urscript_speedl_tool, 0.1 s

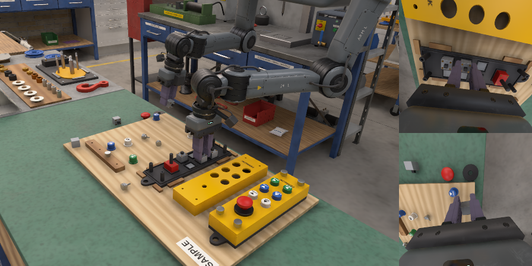R -95 487 1159, -17 98 -1, 65 12 75, 23. L 32 513 846, -1 100 0, -75 -1 -67, 23. Base. Camera 565, 2 47 88, 100 -5 0

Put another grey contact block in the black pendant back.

speedl(in_tool([-0.022, -0.026, -0.008, 0.15, 0.10, -0.04]), a=5) # right
rq_move(253) # right
speedl(in_tool([0.000, 0.000, 0.000, 0.00, 0.00, 0.00]), a=5) # left
rq_move(251) # left
set_base([0.000, 0.000, 0.00])
